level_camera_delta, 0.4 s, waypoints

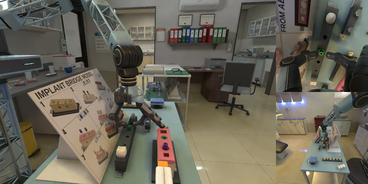R -36 308 534, 0 100 0, 100 0 7, 21, tips 0 -23 158, 30 125 157, 0 21 160, -30 125 157. Camera 1224, 0 29 96, 100 1 0

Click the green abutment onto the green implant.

R500508500500500500501t500500500i500499500m500500500r500501499
